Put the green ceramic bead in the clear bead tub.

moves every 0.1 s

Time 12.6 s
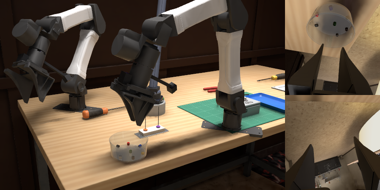C518 R412578463485575435585476453075 L495582432466592482547500412032

L513468508
L508480505
L503489502500500501500
L500493501
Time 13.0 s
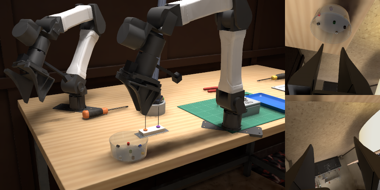C518 R412578463485575435585476453075 L498577434466593483547500412032

hold
hold
hold
hold
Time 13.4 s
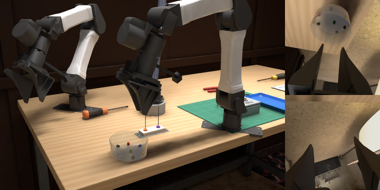C518 R412578463485575435585476453075 L498577434466593483547500412032

hold
hold
hold
hold
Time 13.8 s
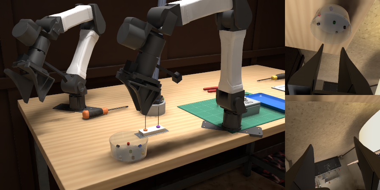C518 R412578463485575435585476453075 L498577434466593483547500412032

done
